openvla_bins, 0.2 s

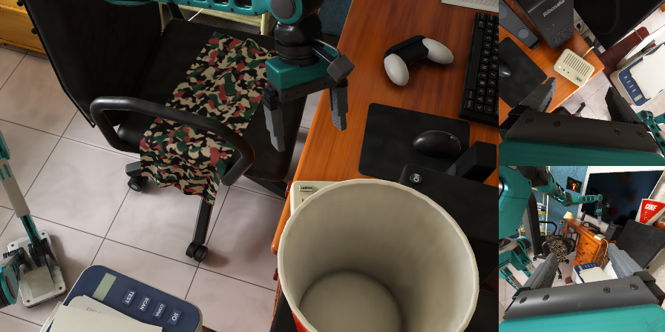R -622 147 692, 80 -44 40, 57 36 -74, 94. L 91 -54 911, 14 82 55, -92 32 -24, 94. Camera 899, 2 -55 -83

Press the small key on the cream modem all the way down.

done
